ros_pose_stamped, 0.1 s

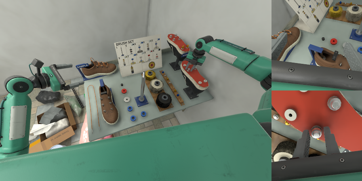R 619 -513 195, 1 0 -100, -67 -74 0, 27. L 550 230 353, 55 -71 -44, -83 -47 -29, 110. Base. Camera 124 -14 765, 54 -10 -83, -18 -98 0
right_pose: {position: {x: 0.6193, y: -0.5135, z: 0.1947}, orientation: {x: 0.934, y: -0.358, z: 0.006, w: 0.000}}
right_gripper: {position: 0.0274}
left_pose: {position: {x: 0.5497, y: 0.2304, z: 0.3529}, orientation: {x: 0.691, y: -0.491, z: 0.507, w: 0.153}}
left_gripper: {position: 0.1100}
base: {forward: 0.0000, left: 0.0000, turn_left: 0.000}

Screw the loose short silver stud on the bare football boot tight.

right_pose: {position: {x: 0.6196, y: -0.5130, z: 0.1954}, orientation: {x: 0.995, y: -0.096, z: 0.005, w: -0.001}}
left_pose: {position: {x: 0.5498, y: 0.2306, z: 0.3530}, orientation: {x: 0.691, y: -0.491, z: 0.508, w: 0.153}}
base: {forward: 0.0000, left: -0.0002, turn_left: 0.000}
